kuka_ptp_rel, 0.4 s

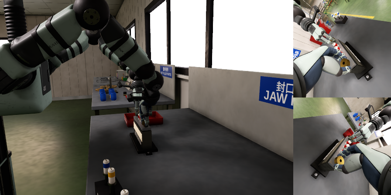R joints 126 17 20 96 -14 -33 -84, 495 -81 977, 1 1 -100, 0 100 1, 21, tips 12 22 104, 20 55 105, 5 56 105, -8 36 47. L joints 126 18 23 95 -9 -34 -85, 495 83 977, -1 1 -100, -1 100 1, 21, tips 14 -21 104, 20 -55 105, 4 -55 105, -8 -37 46. Torso joints 770. Base. Camera 320 -897 1231, 22 96 -18, 97 -22 -3

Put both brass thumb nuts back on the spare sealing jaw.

R: PTP_REL {A1 6.25, A2 -0.05, A3 4.90, A4 17.85, A5 17.95, A6 36.12, A7 37.76}
R: GRIP(6.4)
L: PTP_REL {A1 -8.88, A2 -11.47, A3 -3.10, A4 -22.86, A5 -12.07, A6 -34.20, A7 -23.49}
L: GRIP(6.3)
